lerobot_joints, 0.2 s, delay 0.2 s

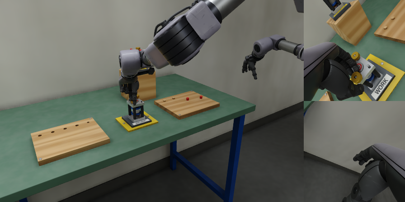R joints 20 0 75 163 56 -172, 612 -203 945, 4 -22 -98, 99 -12 7, 96, tips 15 -12 123, 26 105 124, 5 106 125, -16 106 122, -40 102 103. L joints -20 56 96 56 -37 -2, 399 544 972, -2 0 -100, -99 11 2, 29, tips 15 -25 125, 22 -69 126, 5 -69 126, -11 -40 63, -27 -38 57. Torso joints 644. Base. Camera -517 721 1365, 88 -25 -40, -28 -96 -3
{"right_j1.pos": 20.0, "right_j2.pos": 0.1, "right_j3.pos": 74.9, "right_j4.pos": 162.9, "right_j5.pos": 55.5, "right_j6.pos": -172.3, "right_grip.pos": 100, "right_thumb_x.pos": 15.0, "right_thumb_y.pos": -12.1, "right_thumb_z.pos": 123.1, "right_index_x.pos": 25.9, "right_index_y.pos": 105.4, "right_index_z.pos": 124.4, "right_middle_x.pos": 5.0, "right_middle_y.pos": 106.3, "right_middle_z.pos": 125.3, "right_ring_x.pos": -16.1, "right_ring_y.pos": 106.2, "right_ring_z.pos": 121.7, "right_little_x.pos": -39.7, "right_little_y.pos": 102.0, "right_little_z.pos": 103.2, "left_j1.pos": -19.6, "left_j2.pos": 55.8, "left_j3.pos": 95.5, "left_j4.pos": 55.8, "left_j5.pos": -37.4, "left_j6.pos": -2.1, "left_grip.pos": 30, "left_thumb_x.pos": 15.1, "left_thumb_y.pos": -24.8, "left_thumb_z.pos": 124.6, "left_index_x.pos": 22.4, "left_index_y.pos": -68.6, "left_index_z.pos": 125.8, "left_middle_x.pos": 5.0, "left_middle_y.pos": -68.8, "left_middle_z.pos": 125.7, "left_ring_x.pos": -11.4, "left_ring_y.pos": -40.2, "left_ring_z.pos": 62.9, "left_little_x.pos": -27.2, "left_little_y.pos": -38.1, "left_little_z.pos": 56.7, "t1.pos": 644.2, "forward.pos": 0.0, "left.pos": 0.0, "turn_left.pos": 0.0}

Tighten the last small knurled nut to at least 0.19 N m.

{"right_j1.pos": 20.1, "right_j2.pos": 0.0, "right_j3.pos": 74.8, "right_j4.pos": 162.8, "right_j5.pos": 55.4, "right_j6.pos": -172.2, "right_grip.pos": 100, "right_thumb_x.pos": 15.0, "right_thumb_y.pos": -12.0, "right_thumb_z.pos": 123.1, "right_index_x.pos": 25.9, "right_index_y.pos": 105.4, "right_index_z.pos": 124.4, "right_middle_x.pos": 5.0, "right_middle_y.pos": 106.3, "right_middle_z.pos": 125.3, "right_ring_x.pos": -16.1, "right_ring_y.pos": 106.2, "right_ring_z.pos": 121.8, "right_little_x.pos": -39.7, "right_little_y.pos": 102.0, "right_little_z.pos": 103.2, "left_j1.pos": -15.5, "left_j2.pos": 41.2, "left_j3.pos": 98.6, "left_j4.pos": 10.9, "left_j5.pos": -56.4, "left_j6.pos": 54.3, "left_grip.pos": 30, "left_thumb_x.pos": 14.7, "left_thumb_y.pos": -24.3, "left_thumb_z.pos": 124.5, "left_index_x.pos": 22.0, "left_index_y.pos": -68.4, "left_index_z.pos": 125.7, "left_middle_x.pos": 5.0, "left_middle_y.pos": -69.3, "left_middle_z.pos": 125.7, "left_ring_x.pos": -11.4, "left_ring_y.pos": -39.7, "left_ring_z.pos": 65.2, "left_little_x.pos": -27.1, "left_little_y.pos": -37.7, "left_little_z.pos": 59.2, "t1.pos": 644.2, "forward.pos": 0.0, "left.pos": 0.0, "turn_left.pos": 0.0}
